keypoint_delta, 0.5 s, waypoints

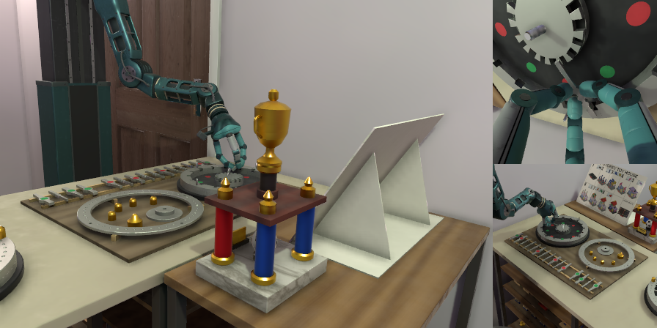R -14 291 1175, 38 92 -11, -20 20 96, 9, tips 0 -11 152, 13 8 152, -11 6 152. Base. Camera 353, 1 24 97, 100 -5 0

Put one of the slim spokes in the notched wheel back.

R541491488421524532423513515t500502499i496497498m502499499 B500500500
